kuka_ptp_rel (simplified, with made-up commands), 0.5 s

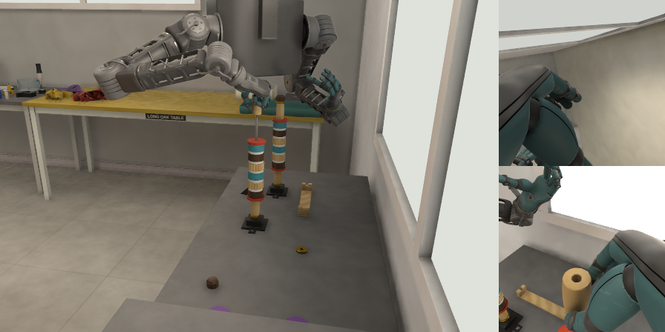R joints 33 61 -38 131 106 -71 -5, 304 -115 418, -47 21 -86, 36 93 3, 15, tips 15 26 125, 15 67 125, 6 44 66, -10 42 59. L joints -53 5 5 134 148 -71 -21, 204 150 492, -18 -76 63, -96 -2 -29, 96, tips 15 12 123, 21 -106 124, 4 -106 125, -13 -107 122. Torso joints 496. Base. Camera 1513 -599 695, -88 33 -34, 35 94 1

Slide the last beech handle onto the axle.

R: PTP_REL {A1 -0.50, A2 0.03, A3 -0.25, A4 -0.12, A5 -0.40, A6 0.33, A7 -0.46}
R: GRIP(0.6)
